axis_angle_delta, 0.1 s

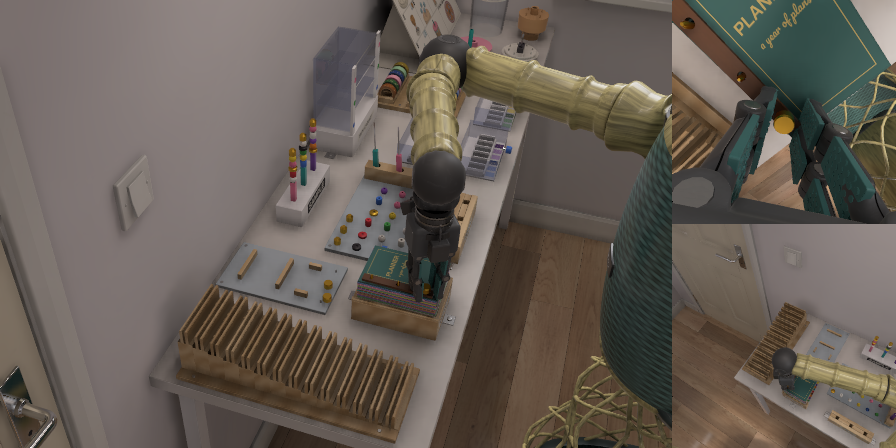R 496 33 119, 0 1 -100, -91 -42 0, 24. Base. Camera 425 1062 1091, 17 -75 -64, -97 -23 1

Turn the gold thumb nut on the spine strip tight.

position: 0.0 0.0 0.1; rotation: 0.00 0.00 1.00 18.5
base: 0.0 0.0 0.0
